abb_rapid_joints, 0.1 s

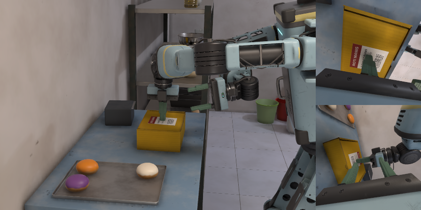R joints 85 -2 -110 111 -10 -101 17, 412 117 168, 95 26 -18, 18 0 98, 60. L joints 100 23 -102 81 90 -77 -28, 521 113 90, 1 0 -100, -100 -6 -1, 0. Torso joints 499. Base. Camera 275 1469 589, 18 -93 -31, -98 -19 0
T_ROB_R: MoveAbsJ [85.5,-2.1,-110.5,111.5,-10.0,-101.2,16.5], vmax, fine, tool0;
T_ROB_R: g_MoveTo 60.4;
T_ROB_L: MoveAbsJ [100.2,22.7,-102.0,81.1,90.1,-77.0,-28.0], vmax, fine, tool0;
T_ROB_L: g_MoveTo 0.0;
Set_torso [499.4];
Set_base [0.0,0.0,0.0];

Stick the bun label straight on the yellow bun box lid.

T_ROB_R: MoveAbsJ [85.5,-2.2,-110.5,111.5,-10.1,-101.2,16.5], vmax, fine, tool0;
T_ROB_L: MoveAbsJ [100.9,24.0,-101.7,84.7,89.9,-77.7,-25.7], vmax, fine, tool0;
T_ROB_L: g_MoveTo 0.4;
Set_base [0.1,-0.1,0.0];
